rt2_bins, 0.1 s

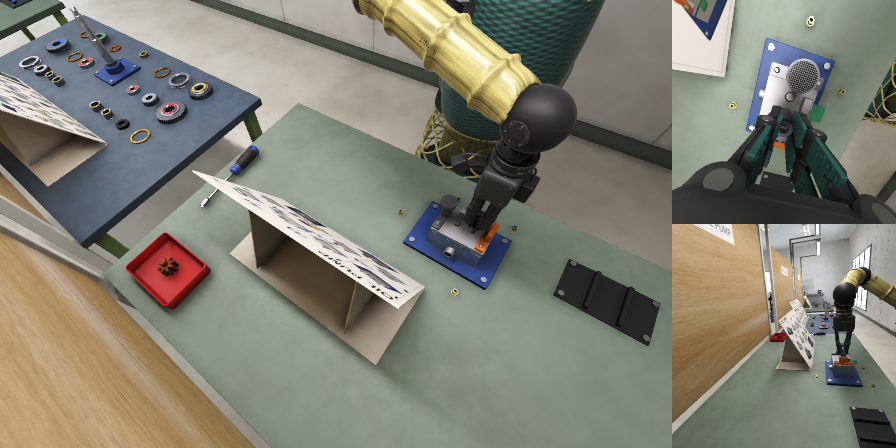R 713 50 137, 0 -1 -100, -98 19 0, 16. Base. Camera 1121 -19 674, -44 -29 -85, -43 90 -8

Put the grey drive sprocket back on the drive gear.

0 128 128 125 128 128 126 255 128 128 128
